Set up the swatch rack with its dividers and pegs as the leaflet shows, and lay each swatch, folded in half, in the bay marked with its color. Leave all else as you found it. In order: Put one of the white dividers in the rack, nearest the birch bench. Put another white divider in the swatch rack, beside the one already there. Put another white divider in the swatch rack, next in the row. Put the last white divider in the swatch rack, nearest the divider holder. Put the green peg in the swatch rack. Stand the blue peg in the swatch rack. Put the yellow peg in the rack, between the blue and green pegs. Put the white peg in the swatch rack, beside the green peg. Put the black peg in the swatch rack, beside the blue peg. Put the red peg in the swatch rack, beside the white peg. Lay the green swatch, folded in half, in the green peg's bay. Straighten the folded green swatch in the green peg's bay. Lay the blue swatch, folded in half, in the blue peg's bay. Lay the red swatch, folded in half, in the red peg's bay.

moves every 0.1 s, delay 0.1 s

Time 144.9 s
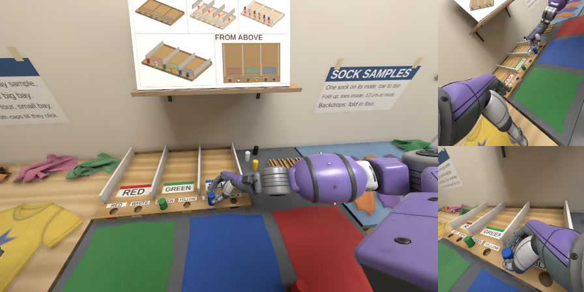C536 R500611325435572476470504595018t515529625i524563625m506561625r490542557e607552294 L403574259500600500462500407096t515512623i521394624m504394625r487393622e396523164 E472536

R500503500t500508498m500497498
R500504500
R500505500
R500504500
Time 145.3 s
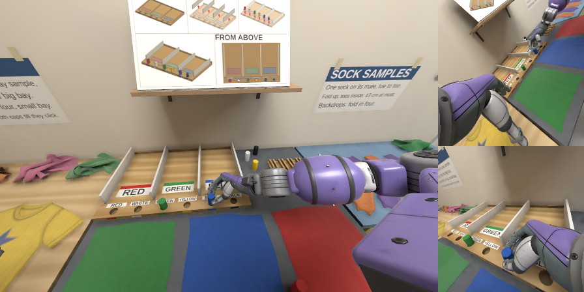C536 R500612325435572476470504595018t515529624i524563625m506561625r490542557e607553294 L403574259500600500462500407096t515512623i521394624m504394625r487393622e396523164 E472536

R500503500
R500503500
R500503500
R500503500
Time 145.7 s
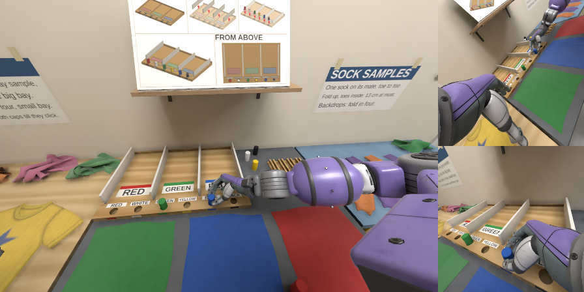C536 R500614325435572476470504595018t515529624i524563625m506561624r490542557e607554294 L403574259500600500462500407096t515512623i521394624m504394625r487393622e396523164 E472536

R500500500t500509498i499496499m500496499
Rt500510498r500500499
hold
Rr500501499
